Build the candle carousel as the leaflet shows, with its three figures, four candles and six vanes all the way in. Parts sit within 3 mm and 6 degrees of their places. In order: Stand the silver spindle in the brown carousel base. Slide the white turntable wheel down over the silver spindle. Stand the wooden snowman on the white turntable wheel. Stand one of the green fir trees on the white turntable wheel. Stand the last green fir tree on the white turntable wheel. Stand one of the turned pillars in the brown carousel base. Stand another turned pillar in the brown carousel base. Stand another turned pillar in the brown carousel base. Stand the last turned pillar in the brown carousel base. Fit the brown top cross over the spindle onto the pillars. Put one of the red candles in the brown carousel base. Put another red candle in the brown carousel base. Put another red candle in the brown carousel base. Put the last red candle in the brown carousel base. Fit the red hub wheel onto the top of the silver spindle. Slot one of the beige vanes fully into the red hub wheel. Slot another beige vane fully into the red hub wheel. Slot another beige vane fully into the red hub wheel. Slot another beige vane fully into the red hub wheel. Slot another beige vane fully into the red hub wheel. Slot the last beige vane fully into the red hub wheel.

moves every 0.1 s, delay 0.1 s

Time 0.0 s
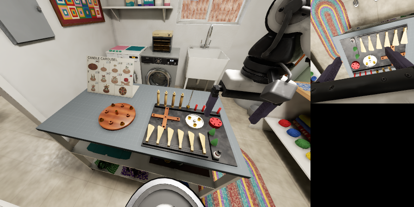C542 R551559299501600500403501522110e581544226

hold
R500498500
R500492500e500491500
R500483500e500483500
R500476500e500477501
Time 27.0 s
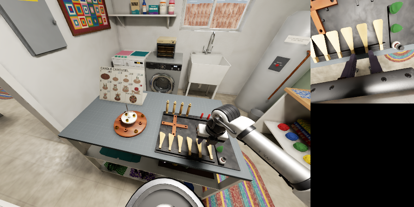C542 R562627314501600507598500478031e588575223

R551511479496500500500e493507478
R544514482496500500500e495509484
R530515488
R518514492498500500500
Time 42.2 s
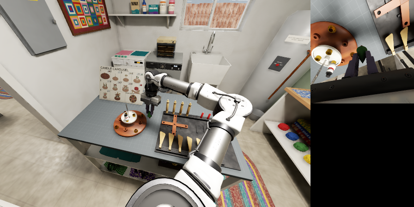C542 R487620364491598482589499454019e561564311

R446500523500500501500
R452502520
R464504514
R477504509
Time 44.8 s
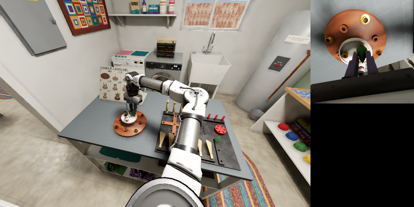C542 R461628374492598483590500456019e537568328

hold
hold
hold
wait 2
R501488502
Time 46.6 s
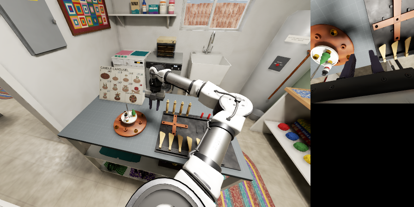C542 R500617367494598482595500470034e563563310

R559506480500493500500
R558506480500493500500
R559506480500493499500
R559507480499493499500
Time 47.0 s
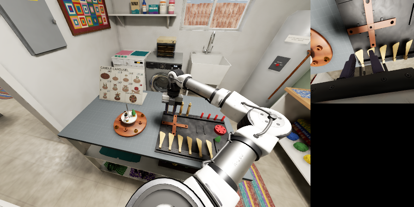C542 R524619358495598482598501480034e576565293

R559507480499493499500e520507462
R558506480500494500500e517508464
R559506480500494500500e514503464
R559507480500494500500e510491464
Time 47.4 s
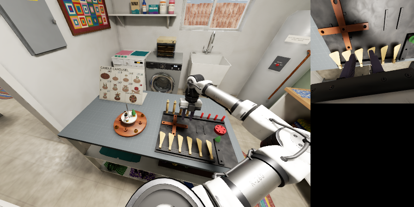C542 R549622350498598481599500489034e585568277

R559508480500494499500e507489468
R558509479500495499500
R557511479500495500500
R552513479500496500500
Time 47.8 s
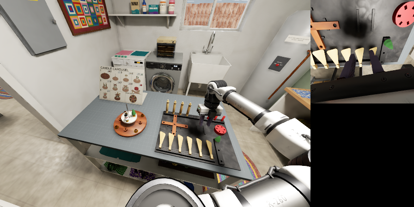C542 R573625341499598480600500498034e588565263

R545514481500496499500
R532513485
R520511489500498500500
R510507495
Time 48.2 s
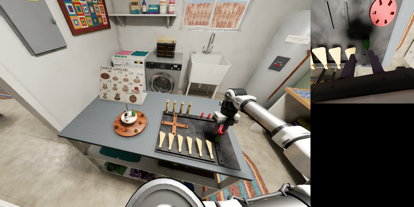C542 R592631333500598480600500503034e590568254

hold
R500500500
hold
R500501500
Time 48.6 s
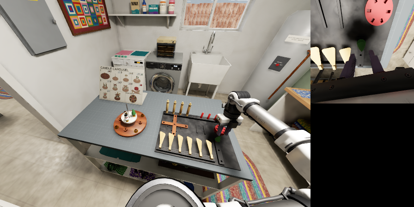C542 R594633331500598480600501504034e590569253

R499507500500500499500
R499514500499500499500
R499519500499500499500
R500520500
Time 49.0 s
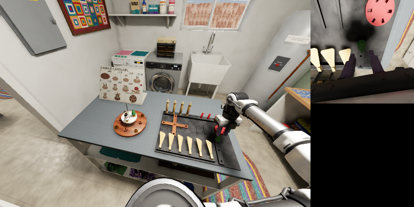C542 R594635331501598480600500504034e591570253

R499517499
R500512500
R500506500
hold
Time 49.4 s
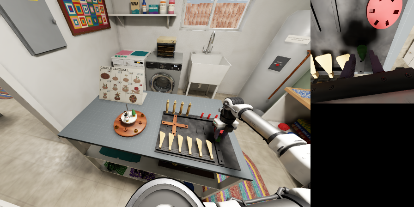C542 R594642331502598479600499504034e591573254

hold
R500500500500500500466
hold
hold
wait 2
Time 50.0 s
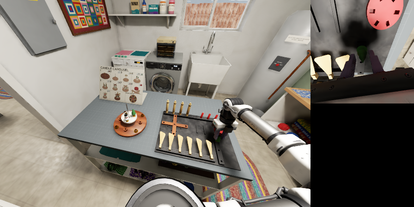C542 R594643331502598479600499504031e591574254

hold
hold
hold
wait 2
R500492500
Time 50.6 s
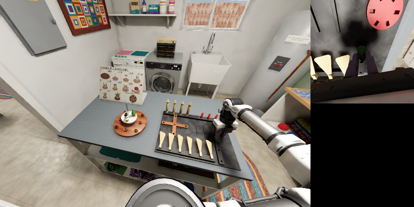C542 R594643331502598479600499504019e591574254

R500483500
R498477501
R494476503
R482477508500499500500
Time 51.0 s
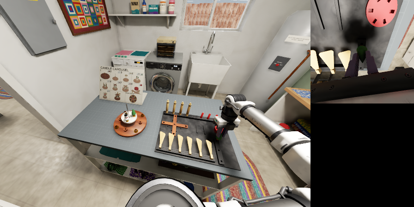C542 R593636332502598480600499504019e591571254

R469479513500498500500
R455483519500498500500
R448487523500498500500
R444490525500497500500
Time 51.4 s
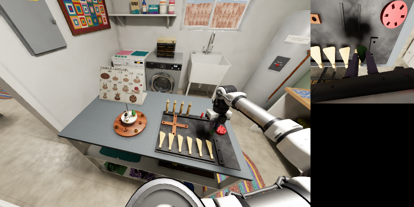C542 R579628338503598480600499506019e589566259

R444492525500497501500e491498536
R443494524500497501500e489500538
R443495524500497501500e487500538
R443495524500497500500e483498541
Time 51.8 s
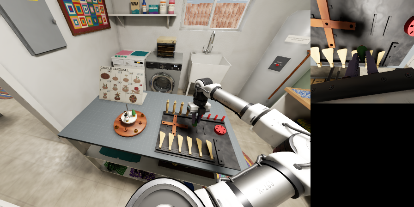C542 R556625348503598480599499511019e586564273

R443494525500497500500e480498542
R444494525
R444495525501497501500
R444495525501497501500
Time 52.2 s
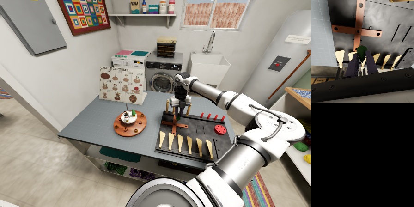C542 R532622359504598480599499514019e577563291

R443495525500497500500
R443496524500497500500
R443496524500497500500
R444496525501497500500
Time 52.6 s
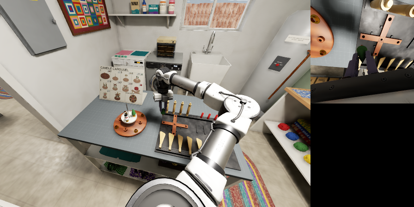C542 R509620369505598480598499519019e564563308

R443496525501497500500
R443497524501497500500
R443497523501497500500
R443498522501497500500
